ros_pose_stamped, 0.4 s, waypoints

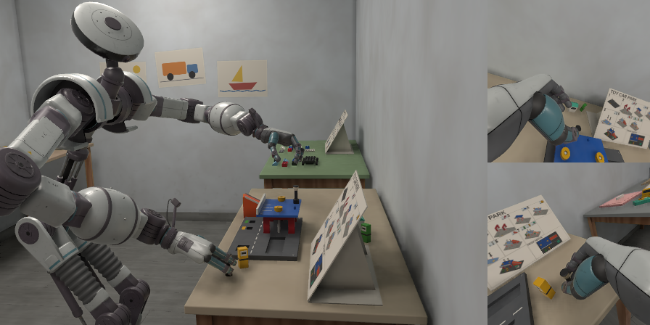R 564 -293 41, 60 51 -61, 65 -76 1, 12, tips 22 41 153, 30 73 155, 6 74 155. L 704 220 253, 21 -78 -59, -96 -26 0, 50, tips 21 -23 153, 30 -93 155, 6 -93 155. Base. Camera 849 -1588 601, -17 97 -20, 99 16 -4
right_pose: {position: {x: 0.5636, y: -0.2933, z: 0.0411}, orientation: {x: -0.842, y: -0.315, z: -0.412, w: 0.151}}
right_gripper: {position: 0.0118}
right_thumb: {thumb_x: 0.0219, thumb_y: 0.0412, thumb_z: 0.1535}
right_index: {index_x: 0.0301, index_y: 0.0725, index_z: 0.1551}
right_middle: {middle_x: 0.0061, middle_y: 0.0744, middle_z: 0.1549}
left_pose: {position: {x: 0.7043, y: 0.2200, z: 0.2525}, orientation: {x: 0.707, y: -0.541, z: 0.362, w: 0.276}}
left_gripper: {position: 0.0500}
left_thumb: {thumb_x: 0.0212, thumb_y: -0.0226, thumb_z: 0.1533}
left_index: {index_x: 0.0297, index_y: -0.0927, index_z: 0.1548}
left_middle: {middle_x: 0.0059, middle_y: -0.0933, middle_z: 0.1546}
base: {forward: 0.0000, left: 0.0000, turn_left: 0.000}

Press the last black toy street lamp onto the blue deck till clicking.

right_pose: {position: {x: 0.5637, y: -0.2933, z: 0.0411}, orientation: {x: -0.842, y: -0.315, z: -0.412, w: 0.151}}
right_gripper: {position: 0.0000}
right_thumb: {thumb_x: 0.0219, thumb_y: 0.0471, thumb_z: 0.1520}
right_index: {index_x: 0.0302, index_y: 0.0668, index_z: 0.1536}
right_middle: {middle_x: 0.0061, middle_y: 0.0706, middle_z: 0.1535}
left_pose: {position: {x: 0.7044, y: 0.2200, z: 0.2524}, orientation: {x: 0.707, y: -0.541, z: 0.362, w: 0.276}}
left_gripper: {position: 0.0495}
left_index: {index_x: 0.0296, index_y: -0.0928, index_z: 0.1548}
left_middle: {middle_x: 0.0060, middle_y: -0.0936, middle_z: 0.1546}
base: {forward: 0.0000, left: 0.0001, turn_left: 0.000}
